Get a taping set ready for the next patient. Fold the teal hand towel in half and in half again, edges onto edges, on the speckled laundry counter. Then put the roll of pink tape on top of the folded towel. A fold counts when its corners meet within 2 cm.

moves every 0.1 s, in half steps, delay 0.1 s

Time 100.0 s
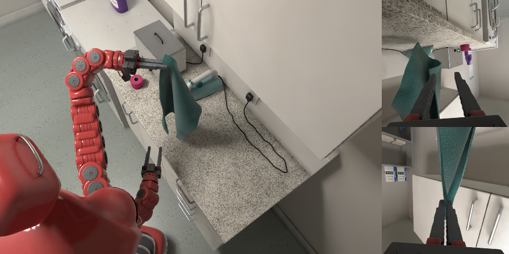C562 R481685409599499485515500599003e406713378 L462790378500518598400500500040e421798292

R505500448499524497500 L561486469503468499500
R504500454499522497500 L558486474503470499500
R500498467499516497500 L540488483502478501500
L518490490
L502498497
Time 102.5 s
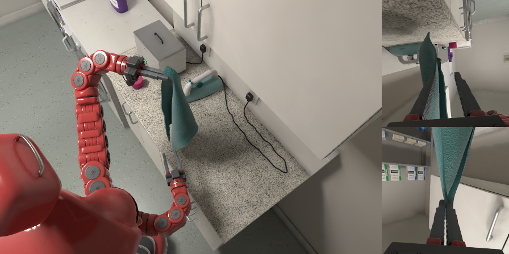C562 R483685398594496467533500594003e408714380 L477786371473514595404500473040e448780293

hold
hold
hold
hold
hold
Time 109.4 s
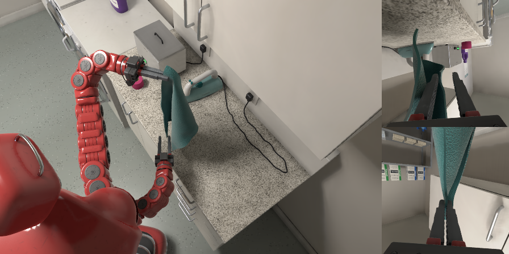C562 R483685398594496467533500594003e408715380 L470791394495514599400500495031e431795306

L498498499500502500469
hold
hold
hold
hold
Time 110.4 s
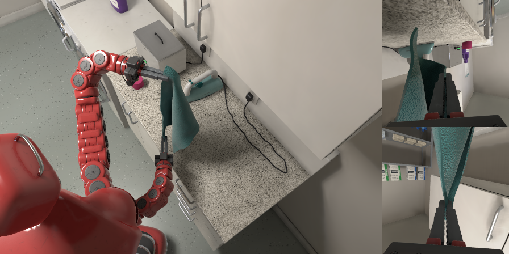C562 R483685398594496467533500594003e408715380 L470791394496514599400500495003e430795306

hold
hold
hold
R498490496e498490499 L499490497e501494506
R498478496e498478499 L499478497e501482506
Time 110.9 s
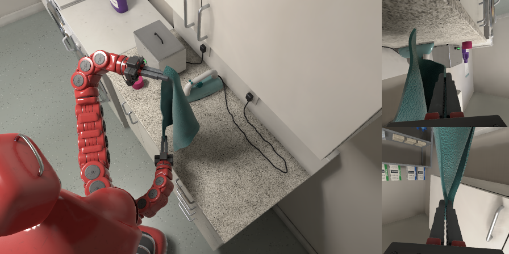C562 R483685398594496467533500594003e408715380 L470791394496514599400500495003e430795306

R498464496e500462500 L499464497e502466504
R498450496e500450500 L499450497e503454502
R499440497e502440501 L499442497e503448502
R499440497e502440501 L499440497e502448504
R499446497e502446501 L499446497e502450504
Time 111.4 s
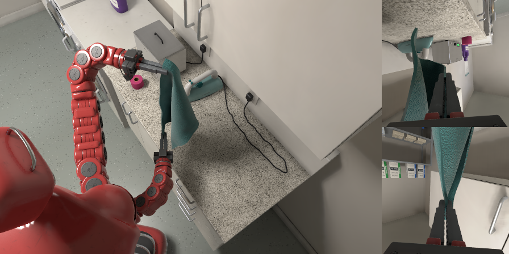C562 R483676398594497467533500594003e408706380 L470781394495514599400500495003e430787306

R498450496e500452500 L499448497e501452503
R498450496e502454501 L498450499e501452503
R498450496e502452501 L498450499e501452503
R499450497e502450501 L498450499e501452503
R499452497e502452501 L499452497e501452503
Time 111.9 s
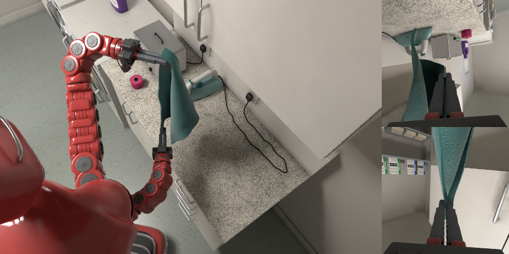C562 R483664397594496467533500594003e408694380 L470769394495514599400500495003e430776306

R498448496e502450501 L499448497e502450501
R498450496e502452501 L499450497e502452501
R498452496e502454501 L499452497e501454503
R499462497e502464501 L498462499e498458503
R499476497 L498476499e498470503
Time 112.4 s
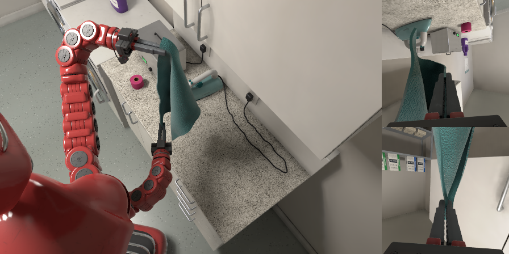C562 R483653397594496467533500594003e408683380 L470759394496514599400500495003e431765306

hold
R498496496
hold
hold
hold
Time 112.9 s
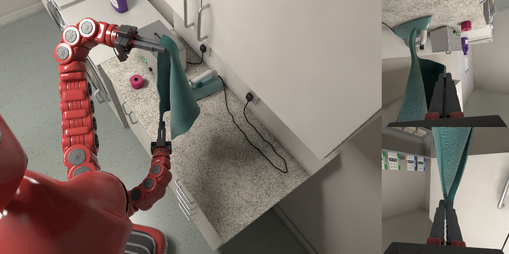C562 R483652398594496467533500594003e408681380 L470757394496514599400500495003e430761306

hold
hold
hold
hold
hold
hold
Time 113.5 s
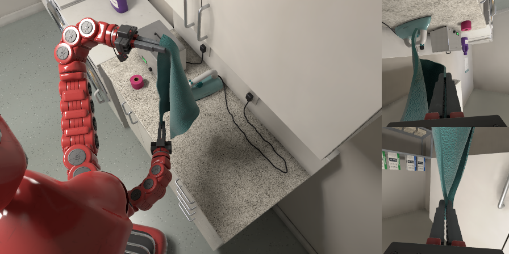C562 R483652398594496467533500594003e408680380 L470757394496514599400500495003e430761306

hold
hold
R501498496500500500500 L498498499502500501500
R513506494502494501500 L501502506504506501500
R530514491503488499500 L503508514506516502500
R550526485504482501500 L502514525508526503500
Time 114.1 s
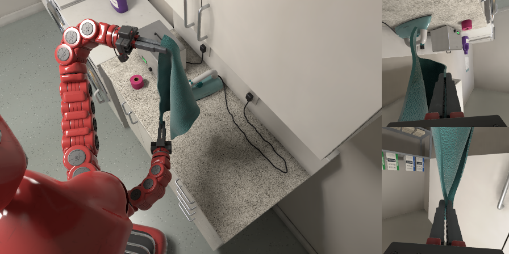C562 R484653397595497469531500595003e408681379 L471757395497513599400500497003e430762306

R564534482504476501500 L502518533511536505500
R574538479506474502500 L500518536511542505500
R574536479508472503500 L500518536509544504500
R573538476509474504500 L497514534507544504500
R573540476510476507500 L496510531504544505500
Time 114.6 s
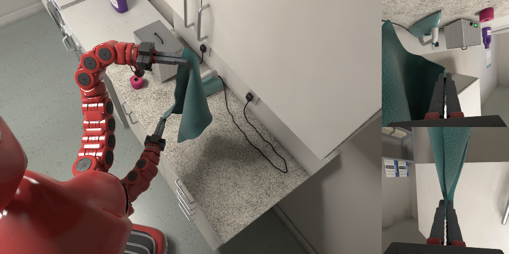C562 R500661394599500488512496599003e421700375 L471762403525507597403496525003e415771312

R572542473508478510500 L493508529501544506500
R570542474507480512500 L489498528501544506500
R565544471507484514500 L485492523500544507500
R563546470506486516500e569526486 L483486518498544511500e434502560
R558546466507488519500e549522494 L486484510493542514500e389470626
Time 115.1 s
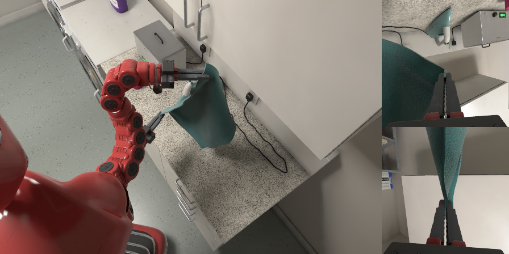C562 R516672388600508505496490599003e445711369 L469763410555510583417491555003e398774321

R557548464508490520500e534516496 L487480506493540514500e375446643
R554548461507494522500e525508495 L488480497490542522500e360416662
R549550462507496522500e518504498 L480482494487544527500e370388651
R543550464506498523500e511496498 L477478485486542532500e393374623
R540550461506498523500e507492497 L474474481486538532500e425386589
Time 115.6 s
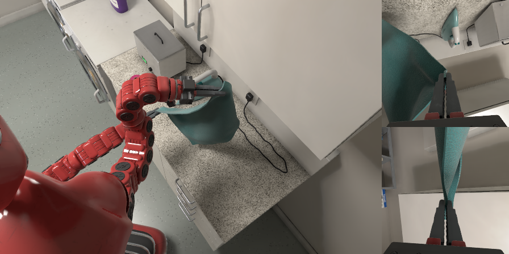C562 R529684380596523512492483598003e454715367 L466760411574523564438485577003e376765345

R536550459508498524500e505488496 L476472475489534531500e456412564
R536552456508500524500e506484494 L478468471492532531500e479452539
R535554458507502526500e504480493 L479466462495532530500e484434547
R532556459507502526500e507478490 L481460459495532530500e487450534
R529558459509500527500e509478487 L479462452496532531500e498430547
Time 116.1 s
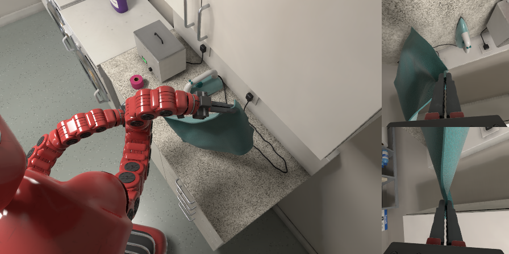C562 R538697371590541514495477597003e455712366 L460754405579545542464478591003e365745360

R527562458509500527500e510478481 L480460446499532531500e506430542
R527568455510500528500e513476477 L480460436501532532500e506428538
R527572455510500528500e516476472 L480460432504534531500e517440533
R529576457510498528500e522476467 L481462423506534528500e523450527
R529578457509496527500e535484465 L483462417507536526500e520446525
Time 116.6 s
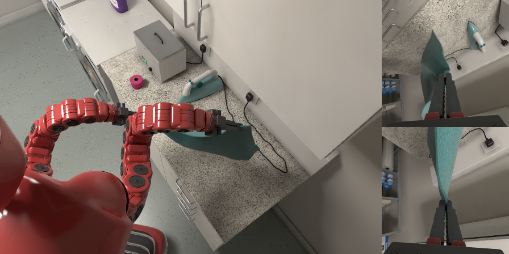C562 R545713362579559518501470595003e458707361 L455746393573564524493472596003e364730368

R530582455509492527500e550496464 L485464409509536523500e510438518
R527584458510492525500e535502475 L488468409510536518500e501434510
R526574464509492523500e522498474 L494472415507534512500e498442503
R521566471508492520500 L494478425504532508500
R522550481506494516500 L500484442505528503500
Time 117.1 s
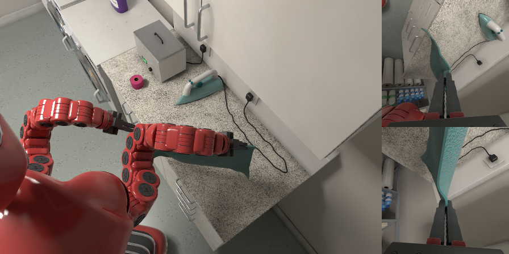C562 R551731353565571527501464593003e465705352 L452740373566574511521467592003e364715371

R520538487504496512500 L505488460504522501500
R508520491503496507500 L503492473
R501506496
L496496495500502500500
R497496498501500498500
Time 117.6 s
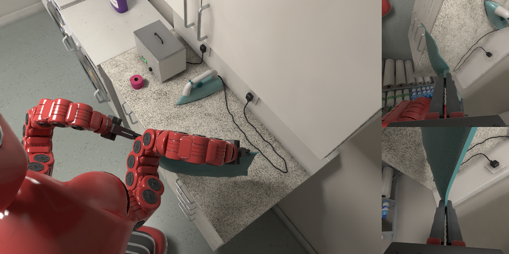C562 R555738351559575530501462592003e473706348 L452739366566575505532466588003e366714371

Re520530506
hold
hold
hold
hold
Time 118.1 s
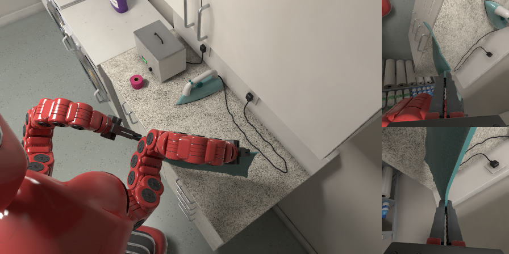C562 R555738351559575530501462592003e475710348 L452739366566575505532466588003e366714372

hold
R497496498 L495496497
R496494499 L495496497
hold
hold
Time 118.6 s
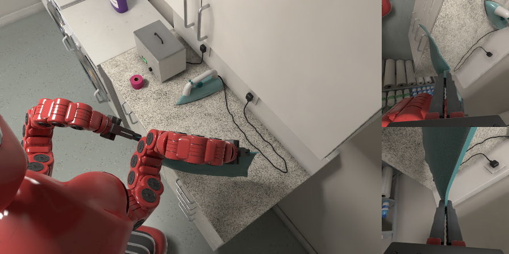C562 R554738351559575530501462592003e475710348 L452738366566575505532466588003e366714372

hold
hold
hold
hold
hold
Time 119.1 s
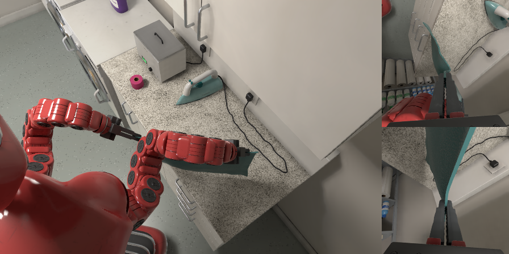C562 R554738351559575530501462592003e475710349 L452738366566575505532466588003e366714372

hold
hold
hold
hold
hold
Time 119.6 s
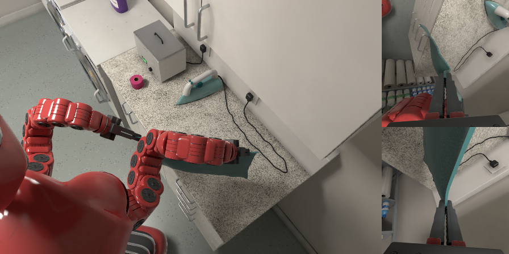C562 R554738351559575530501462592003e475710349 L452738366566575505532466588003e366714372

hold
hold
hold
hold
hold
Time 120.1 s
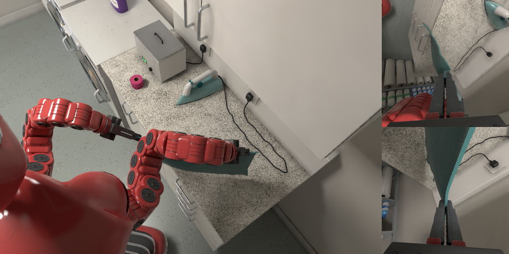C562 R554738351559575530501462592003e475710349 L452738366566575505532466588003e366714372

hold
hold
hold
hold
hold
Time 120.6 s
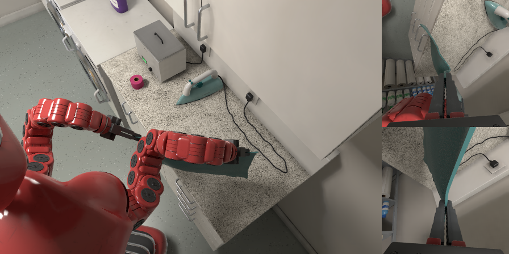C562 R554738351559575530501462592003e475710349 L452738366566575505532466588003e366714372

hold
hold
hold
hold
hold
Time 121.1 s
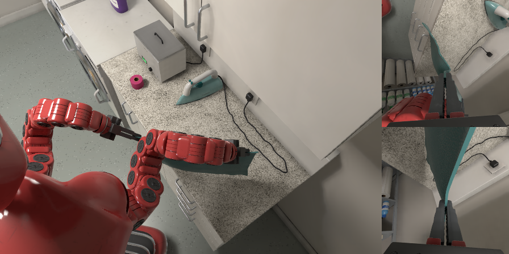C562 R554738351559575530501462592003e475710349 L452738366566575505532466588003e366714372

hold
hold
hold
hold
hold
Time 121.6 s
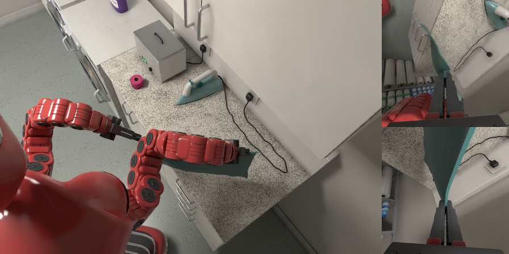C562 R554738351559575530501462592003e475710349 L452738366566575505532466588003e366714372

hold
hold
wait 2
R500508507494500498500 L497508505497496505500
R502520518486502500500 L499520516493494510500
R504534534477504499500 L501534532487490516500
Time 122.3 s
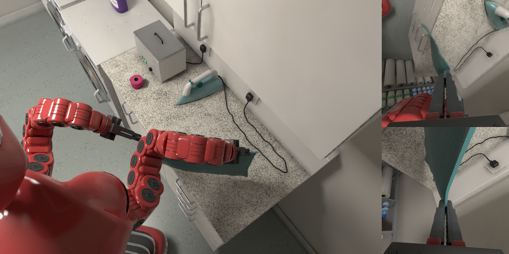C562 R554738352559575530501463593003e475710349 L452739366566575505532466589003e367714372

R508540543472506499500 L503542543485486519500
R508544553471506497500 L504546553486482522500
R508542558472506499500 L504544560489482524500
R508538560477506499500 L506540564491484521500
R509536563479506498500 L505536565494486520500
